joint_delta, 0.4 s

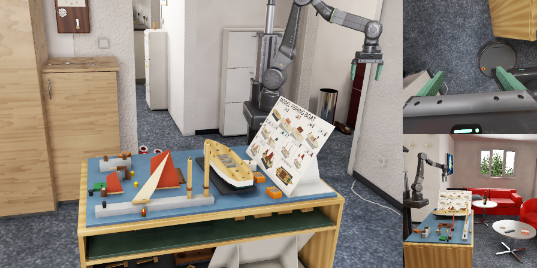R joints -62 21 83 0 76 62, 324 362 342, 0 0 -100, 0 -100 0, 110. Torso joints 480. Base. Camera 2064 -531 713, -93 7 -35, 6 100 3

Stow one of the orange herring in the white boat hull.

R500500500501500499500 B503460572
